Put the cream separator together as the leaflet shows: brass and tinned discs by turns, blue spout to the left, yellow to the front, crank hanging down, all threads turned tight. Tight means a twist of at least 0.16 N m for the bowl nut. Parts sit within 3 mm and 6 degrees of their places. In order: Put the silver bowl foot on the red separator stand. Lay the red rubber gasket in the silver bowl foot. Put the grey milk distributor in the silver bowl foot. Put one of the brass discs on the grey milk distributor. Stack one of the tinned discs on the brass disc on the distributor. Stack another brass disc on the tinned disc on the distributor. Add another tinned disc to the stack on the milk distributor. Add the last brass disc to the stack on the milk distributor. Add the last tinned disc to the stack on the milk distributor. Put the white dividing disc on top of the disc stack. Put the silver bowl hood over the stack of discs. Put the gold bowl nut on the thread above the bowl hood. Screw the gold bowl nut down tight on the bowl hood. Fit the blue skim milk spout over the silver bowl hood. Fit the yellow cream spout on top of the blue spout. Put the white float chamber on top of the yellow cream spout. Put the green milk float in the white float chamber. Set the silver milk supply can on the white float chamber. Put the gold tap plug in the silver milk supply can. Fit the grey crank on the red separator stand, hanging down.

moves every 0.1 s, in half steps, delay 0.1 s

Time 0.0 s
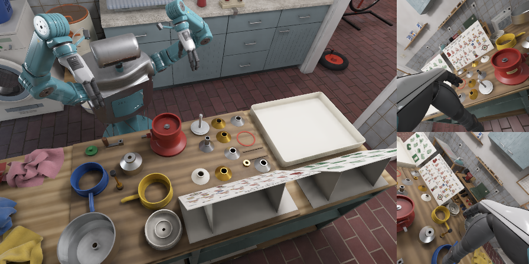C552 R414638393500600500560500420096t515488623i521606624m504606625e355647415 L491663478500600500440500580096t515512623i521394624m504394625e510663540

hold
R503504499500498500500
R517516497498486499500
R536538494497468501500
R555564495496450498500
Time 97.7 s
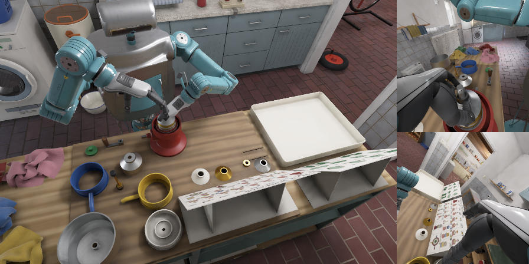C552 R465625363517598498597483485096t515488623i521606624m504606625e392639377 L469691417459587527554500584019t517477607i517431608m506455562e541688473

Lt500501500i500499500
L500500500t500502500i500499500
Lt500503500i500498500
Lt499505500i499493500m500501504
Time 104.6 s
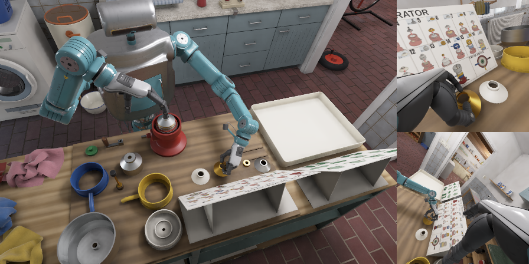C552 R465625363517598498597483485096t515488623i521606624m504606625e392639377 L532726376450587497494500600018t517477607i517432608m507457564e538691470

L447416535500524500500e522474514
L443416538502526501500
L440416539502526501500
L440416539501524503500
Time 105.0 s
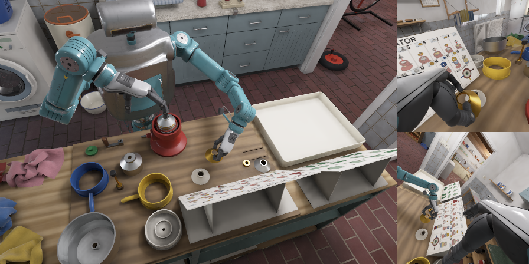C552 R465625363517598498597483485096t515488623i521606624m504606625e392639377 L521709383451587505510500599018t517477607i517432608m507456563e542687473

L438420540501524503500
L436422539500524500500
L433424540500524500500
L432426542501524503500
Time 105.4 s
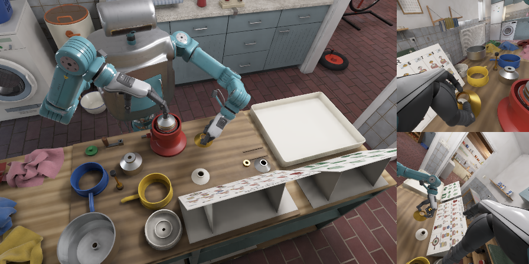C552 R465625363517598498597483485096t515488623i521606624m504606625e392639377 L508692392453587513527500596018t517477607i517432608m507456563e543682473

L429432544501524503500
L426436545500526500500
L423442548500524500500
L419450551502524501500e491478481
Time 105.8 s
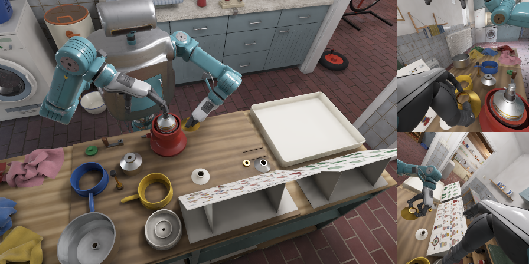C552 R465625363517598498597483485096t515488623i521606624m504606625e392639377 L494677401455587521544500590018t517477607i517432608m507456563e543677469

L417464552502518501500
L416480554
L427500548
L446522537
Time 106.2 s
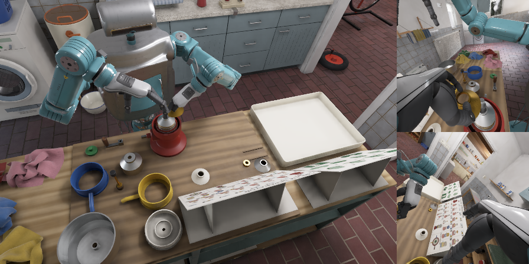C552 R465625363517598498597483485096t515488623i521606624m504606625e392638377 L479670411459587527554500584018t517477607i517432608m507456563e541674466

L468544521
L488560508
L499562502
L500554500
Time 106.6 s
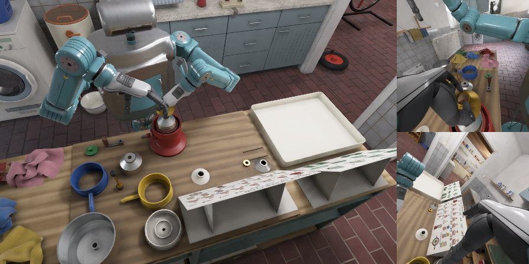C552 R465625363517598498597483485096t515488623i521606624m504606625e392639377 L469678418458587527554500584018t517477607i517432608m507456563e541680468

L500536500500502500500
hold
hold
L500500500
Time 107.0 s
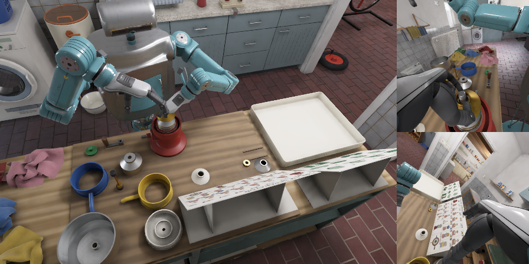C552 R465625363517598498597483485096t515488623i521606624m504606625e392639377 L469685418458587528555500584018t517477607i517432608m507456563e541685470

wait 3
L498502499
L498506499499500502500
L498510499
L500512500
L500512500
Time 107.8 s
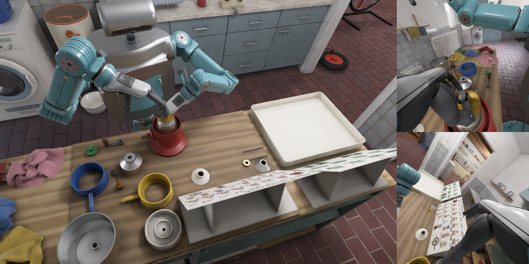C552 R465625363517598498597483485096t515488623i521606624m504606625e392639377 L468686418458586527555500584018t517477607i517432608m507456563e541686471

hold
hold
hold
L500508500t498495497m500499500
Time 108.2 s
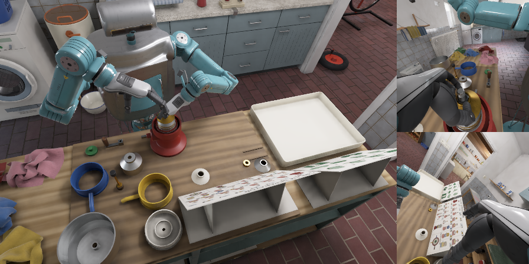C552 R465625363517598498597483485096t515488623i521606624m504606625e392639377 L468688418458586527555500584018t517477607i517432608m507456563e541687471

L500518500
L500522500
L500518500t500497499i501505498
Lt500499500i500502500
